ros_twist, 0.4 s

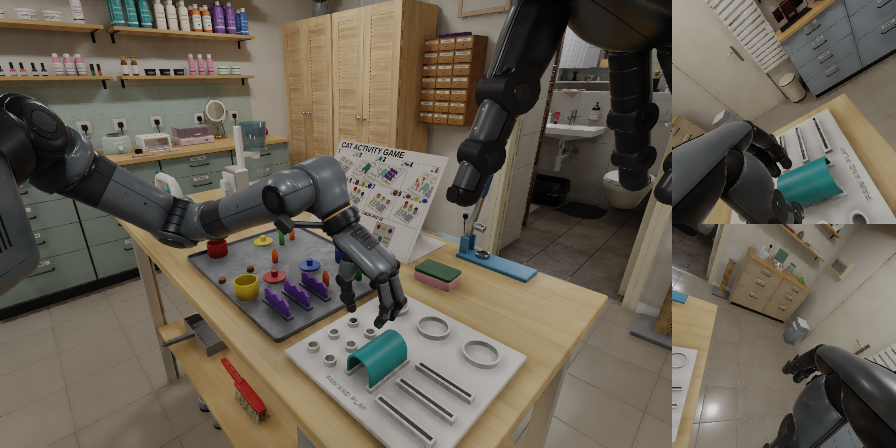R 649 -169 1263, 0 -1 -100, 100 0 0, 96, tips 17 -13 122, 29 106 123, 6 107 125, -18 107 121. L 596 115 975, -1 1 -100, -75 66 1, 39, tips 17 -19 124, 26 -74 125, 6 -74 125, -13 -40 67. Camera 493 -353 1319, 11 92 -38, 99 -12 -1

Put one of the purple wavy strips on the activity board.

right_twist: {linear: {x: 0.000, y: 0.001, z: 0.000}, angular: {x: 0.00, y: 0.00, z: 0.00}}
right_gripper: {position: 0.096}
right_thumb: {thumb_x: 0.000, thumb_y: 0.000, thumb_z: 0.000}
right_index: {index_x: 0.000, index_y: 0.000, index_z: 0.000}
right_middle: {middle_x: 0.000, middle_y: 0.000, middle_z: 0.000}
right_ring: {ring_x: 0.000, ring_y: 0.000, ring_z: 0.000}
left_twist: {linear: {x: -0.061, y: 0.108, z: 0.027}, angular: {x: -0.01, y: -0.01, z: 0.69}}
left_gripper: {position: 0.019}
left_thumb: {thumb_x: 0.003, thumb_y: -0.026, thumb_z: -0.007}
left_index: {index_x: -0.002, index_y: 0.020, index_z: -0.005}
left_middle: {middle_x: 0.000, middle_y: 0.020, middle_z: -0.006}
left_ring: {ring_x: 0.000, ring_y: 0.000, ring_z: -0.003}
